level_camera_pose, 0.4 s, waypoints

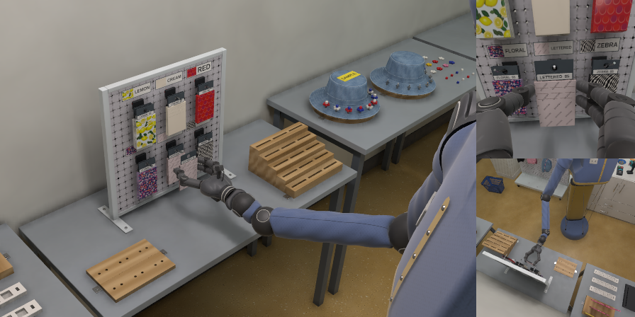R -107 1146 1643, -68 1 73, 73 12 68, 73, tips 0 -49 177, 15 45 178, -15 49 178. Base. Camera 2076, 3 56 83, 100 -5 0
R473786661432501573573512568073t500500500i500500500m500500500 B500500500

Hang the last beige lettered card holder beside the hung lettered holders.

R470787665432500573573512568058t500504500i500498500m500497500
